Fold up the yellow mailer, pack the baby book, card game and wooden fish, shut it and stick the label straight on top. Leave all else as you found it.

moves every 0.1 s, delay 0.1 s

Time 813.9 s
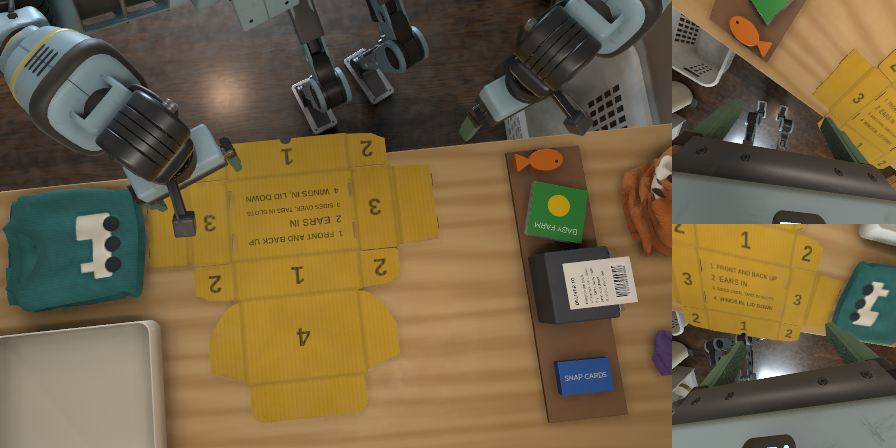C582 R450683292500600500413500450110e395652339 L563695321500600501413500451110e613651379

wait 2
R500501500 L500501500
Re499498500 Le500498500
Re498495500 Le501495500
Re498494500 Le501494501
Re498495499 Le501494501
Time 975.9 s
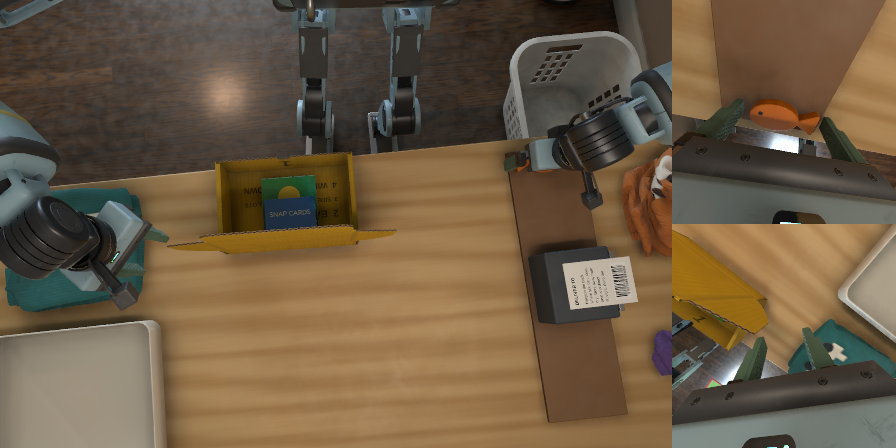C582 R430694268521598502442514420050e377641332 L593733315499599514401500489103e654646343

L500500500500500500497
hold
L500500500500500500497
Le499497498
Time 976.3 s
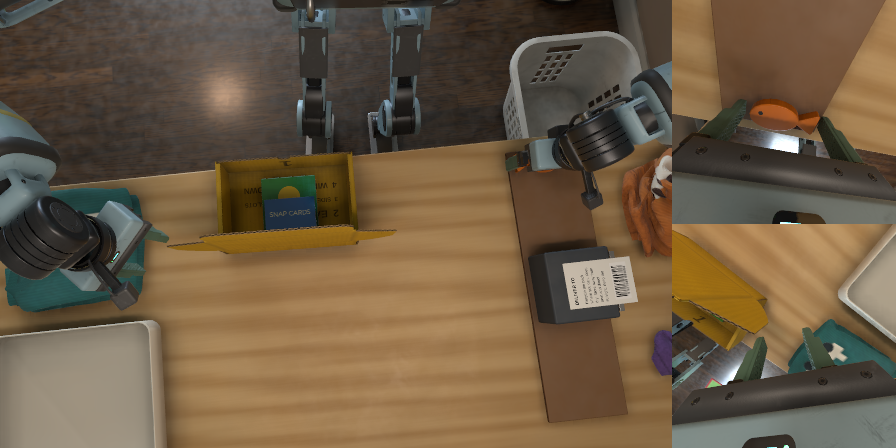C582 R430694268521598502442514420050e377641332 L593733315499599514401500489097e654646343

L500500500500500500497
hold
L500500501500500500497
hold
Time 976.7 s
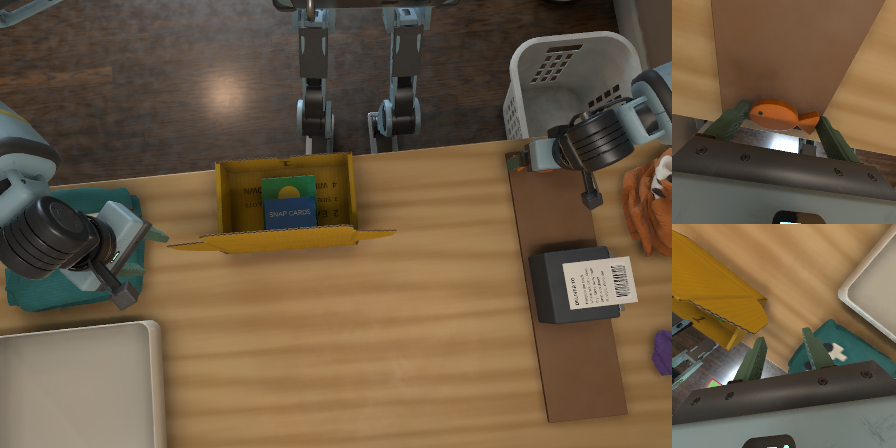C582 R430694268521598502442514420050e377640332 L593733315498599514401500489091e654645343

L500500500500500500497
hold
L500500500500500500497
hold
L501500500500500500497
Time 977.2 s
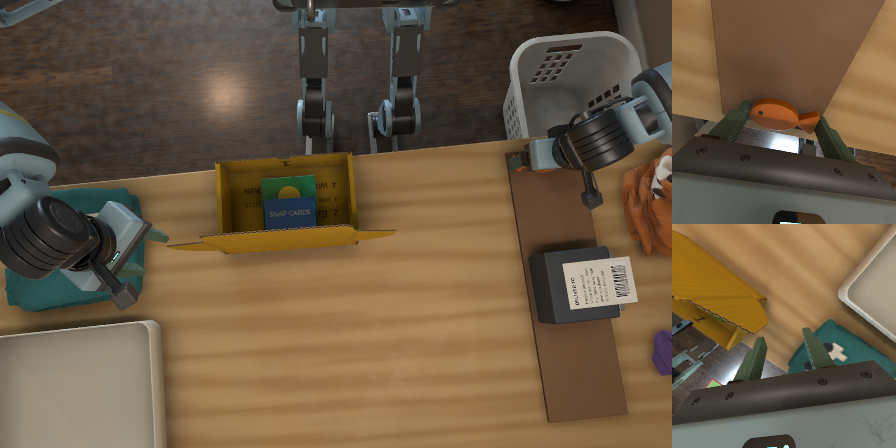C582 R430694268521598502442514420050e377640332 L593733315498599514401500489087e654645343

L501500500500500500497
L500500500500500500497
hold
L500500500500500500497
L500496500
L500477500
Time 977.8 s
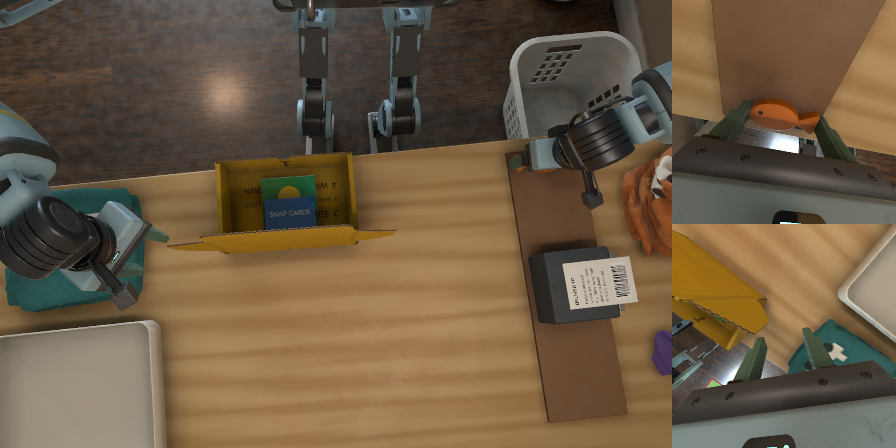C582 R430694268521598502442514420050e377640332 L593732315498599514401500489087e654645343

L499456500
L496447500
L490450499
L473467495501501500500e490482474
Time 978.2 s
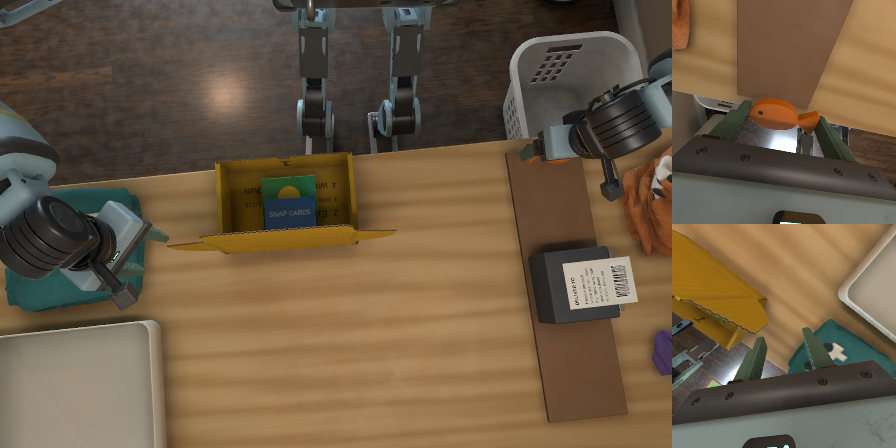C582 R430694268521598502442514420050e377640332 L591712314498599513401500489087e656640347

L456483491
L447494489
L445499489
L445500490e458494446
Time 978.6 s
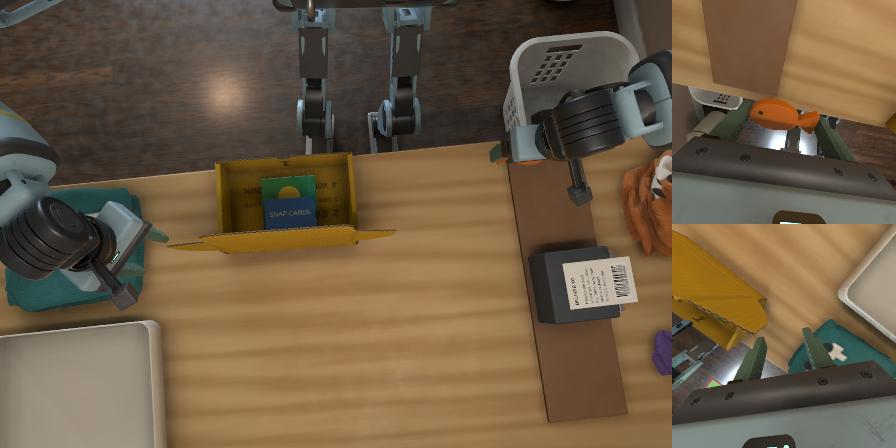C582 R430694268521598502442514420050e377640332 L571708310499599514400501490087e643635324

L446501490e455494452
L446500490499501501500e453497458
L445500492e452499463
L445502494e449502467
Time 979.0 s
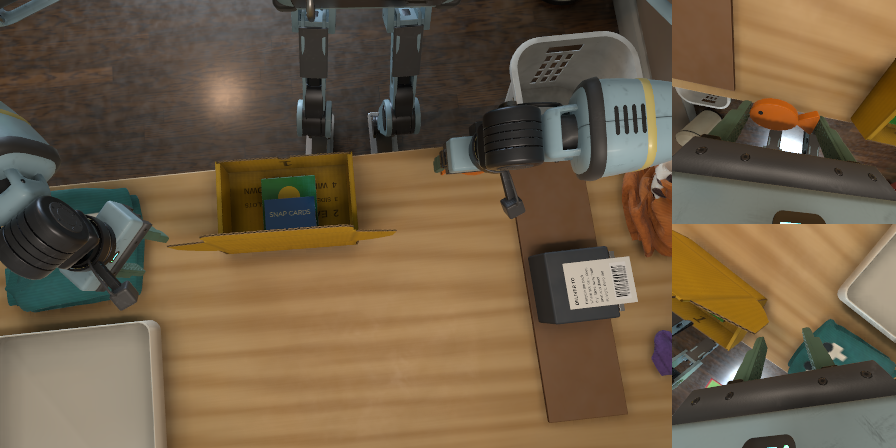C582 R430694268520598502442514420050e377640332 L547708306499599514400500491087e622633305

L446501494e448502472
L446501496e447502477
L446502498e447504481
L446501498500501501500e447504486
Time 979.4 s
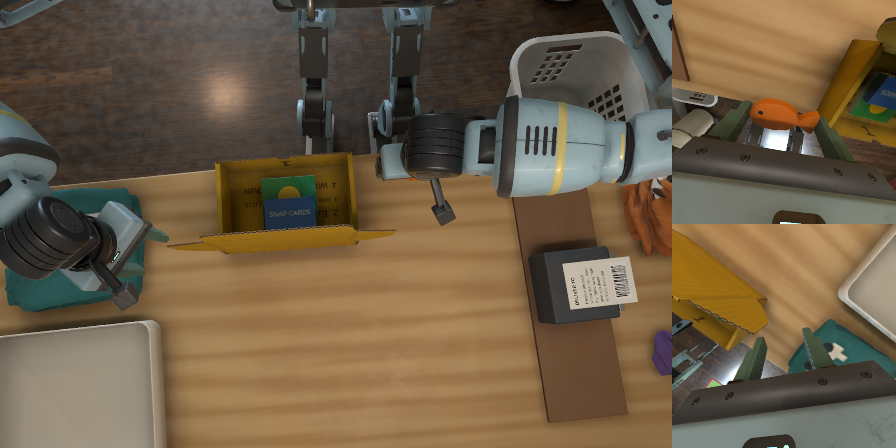C582 R430694268521598502442513420050e377640332 L524709304499599514400500491087e599634294

L446502499
L446501500
L446502500
L445502499
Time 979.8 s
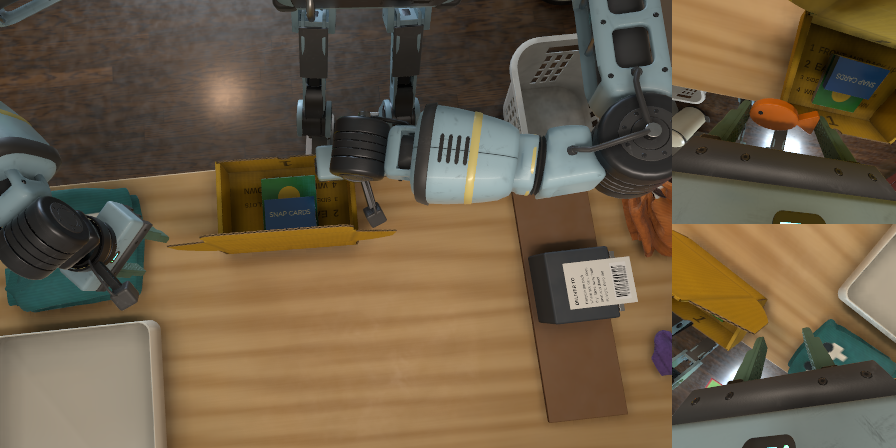C582 R430694268520598502442514420050e377640332 L503709304499599514400500492087e582636291

L447504499
L453512499500501500500
L463524497
L480537495e476520506
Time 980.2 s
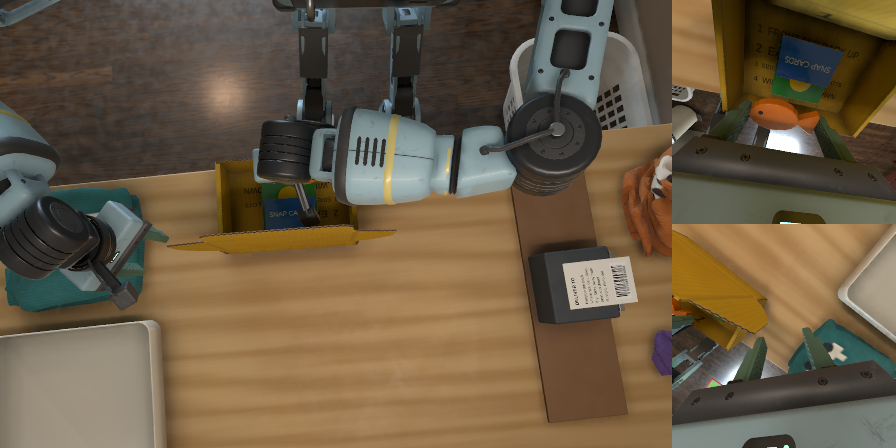C582 R430694268521598502442514420050e377640332 L480715304500599515400501493087e555643294

L494543495
L501536496
L501522498499500501514
L501511499
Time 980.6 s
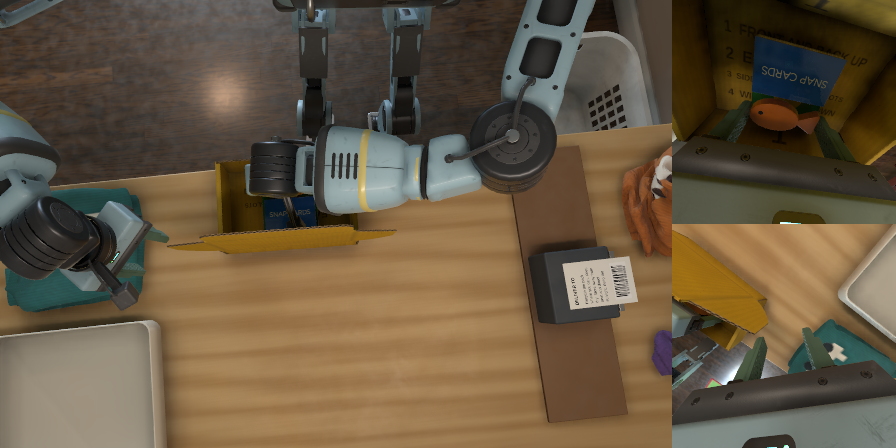C582 R430694268521598502442513420050e377640332 L478729302499599514400500493088e552651295

hold
hold
hold
hold
L499477504
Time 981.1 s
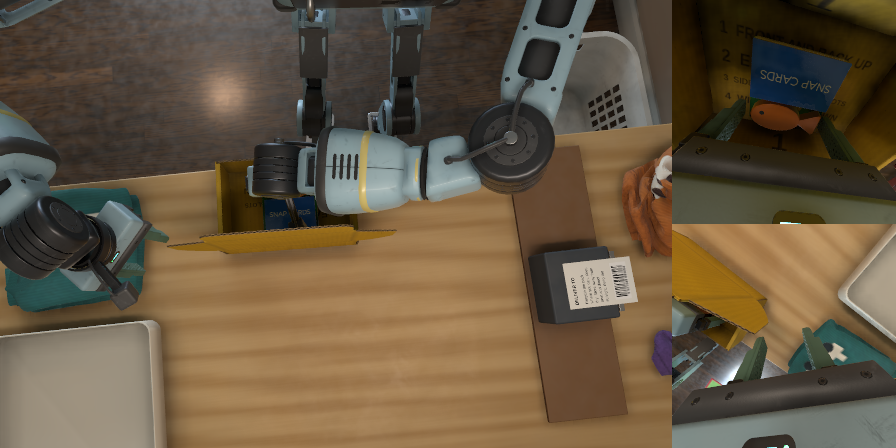C582 R430694268521598502442514420050e377640332 L478730302499599514400500493101e552651295

L501455507500500500496
L510451505499503500500
L522460501498507501492
L536472495497511503500
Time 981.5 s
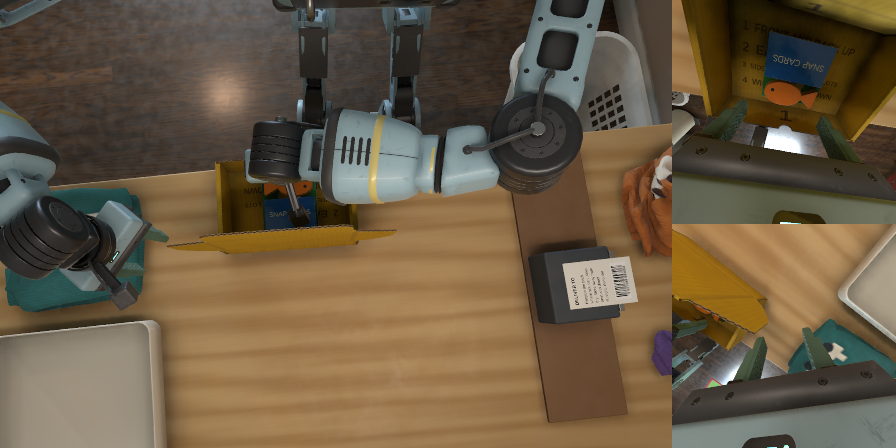C582 R430694268521598502442514420050e377640332 L483712304498599512400499498089e559640293

L547484490496515504493
L552489489496516505500
L552489489496516504492e558489501
L551489490496516504500e558488506
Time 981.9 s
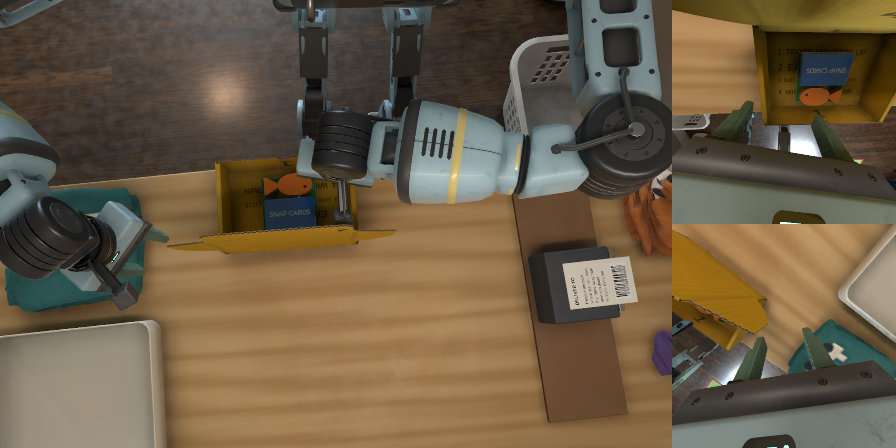C582 R430694268521598502442514420050e377641332 L501706300494600507402492517075e577636291

L552488492495516504492e559490511
L552487494495516504500e560492516
L550487494496516504492e557496520
L542487485496517504500e549498521
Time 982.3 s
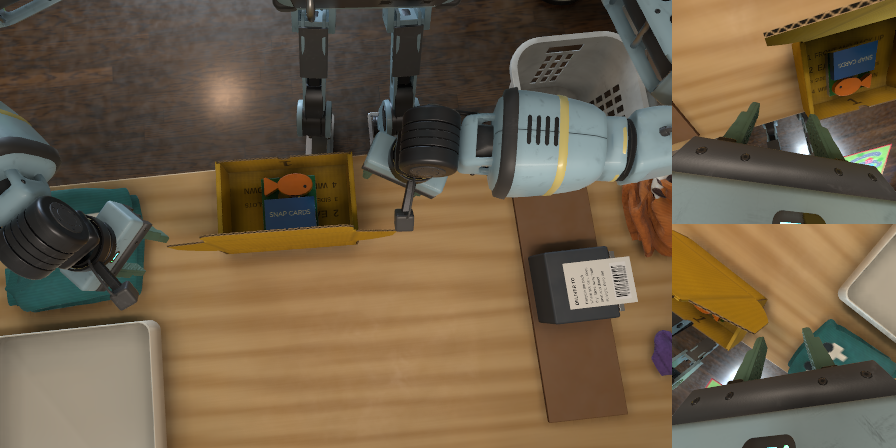C582 R430694268521598502442514420050e377640332 L526700297487599502411487544058e609631298

L531488474495517504492e536501518
L515489461495517504500e519501510
L504492455496516504500e504502502
L499495468497510502500
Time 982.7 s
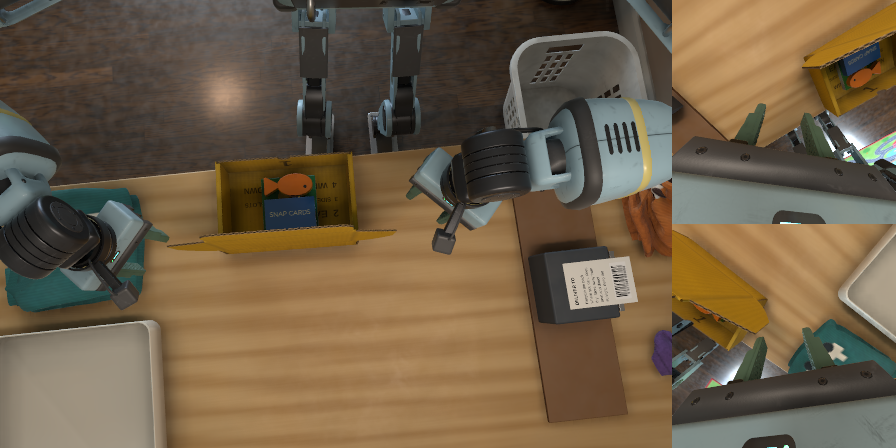C582 R430694268521598502442513420050e377640332 L534695281480598499426486566050e619632303

hold
hold
L500500501500500500500
L500500500
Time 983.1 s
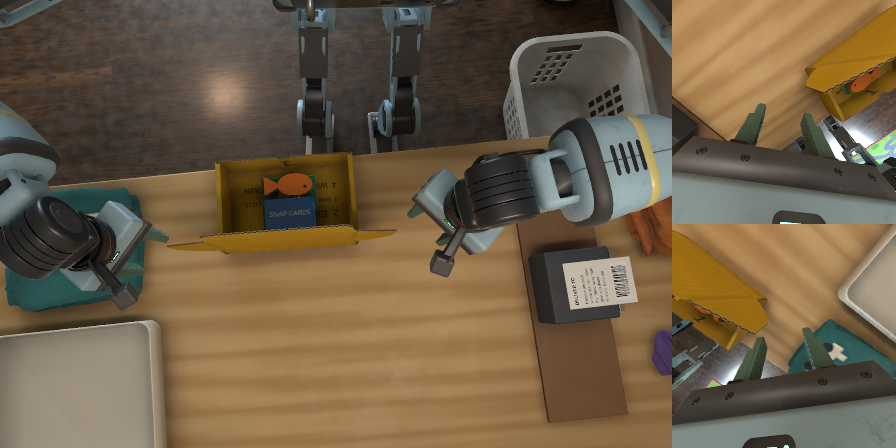C582 R430694268521598502442514420050e377640332 L534695279479598498428486568050e618632302

hold
R502500500 L498500500
R513499503500501500500 L484500500
R524499505500502500500 L469500499
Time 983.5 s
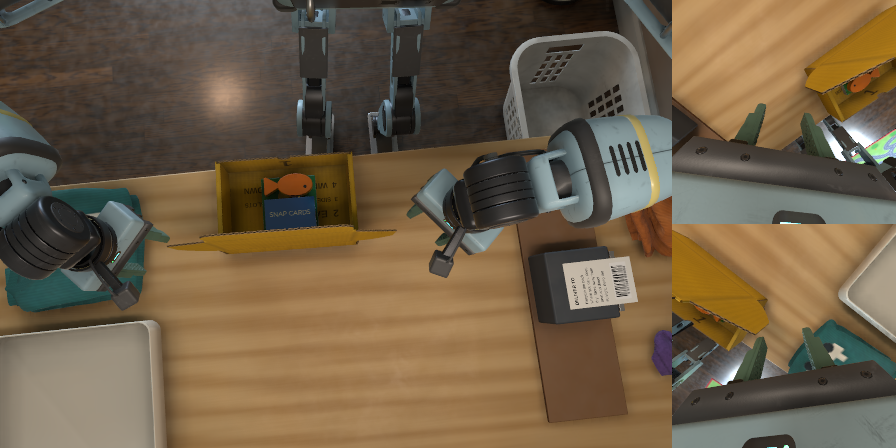C582 R431694268521598502442514420050e377640332 L533695279479598498428486568050e618632302

R529500506501503500500 L461501498
R528500506501503500500 L463501498
R518499504 L477500499
hold
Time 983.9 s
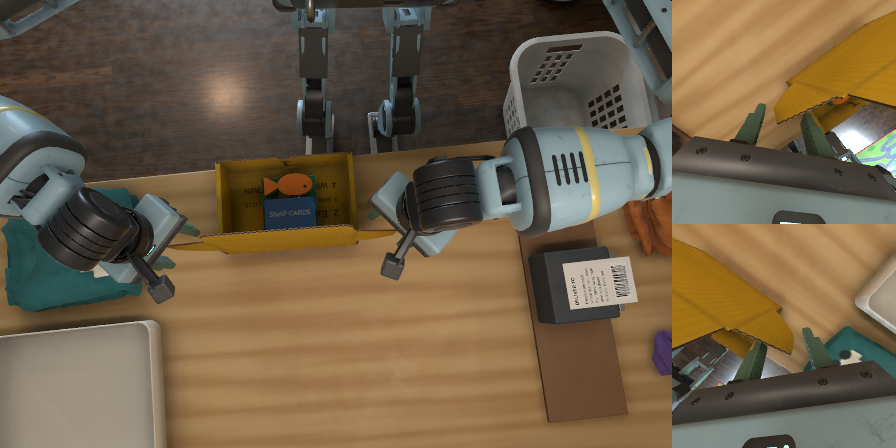C582 R443694270520598502439514422050e380641327 L517695278480598499428486568050e603633296

L500500500
R500500500500500500494 L500500500500500501494
L500500500
hold
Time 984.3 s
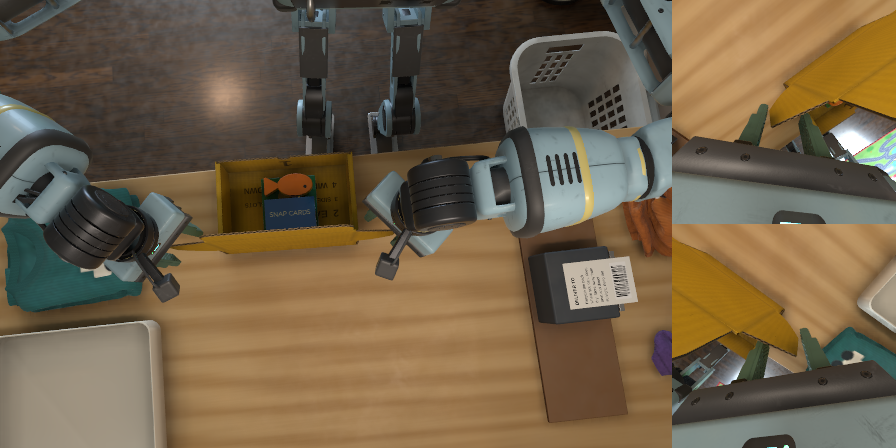C582 R443694271520598502439514422044e380640327 L517695278479598499428485568044e604633296

hold
R500500500500500500487 L500500500500500500488
hold
hold
hold
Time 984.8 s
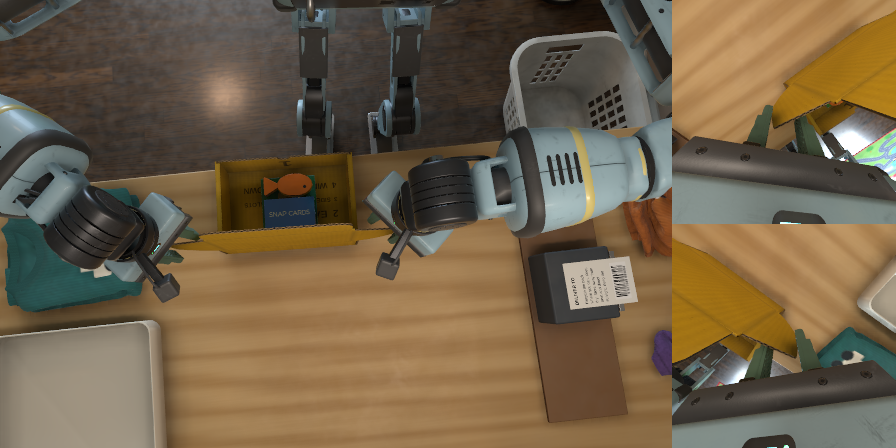C582 R443694271520598502439514422031e380641327 L517695278479598499428485568032e604633296

R500500500500501500491 L500500501500499500491
R500500503500508500500 L499500503500492500500
R501500506500516500500 L498500505500485500500e497493500
R501500507500519499500 L497500507500481500500
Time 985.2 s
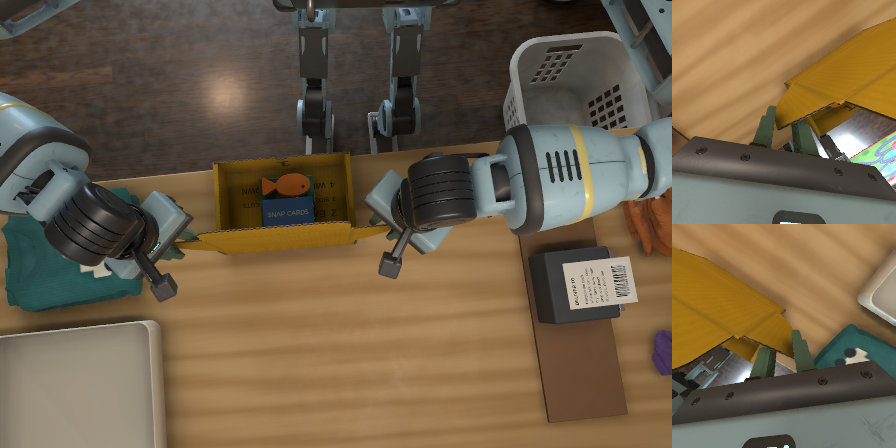C582 R443694272520598499430514430023e379641328 L517695279480598496421486559023e603631296

R502500507499519499500 L496500508500480500500
R502500507500520500500 L496500507500480500500
R503500508500520500497e497496506 L496500507500481501500
R503500508500520500496 L496500507499481501497
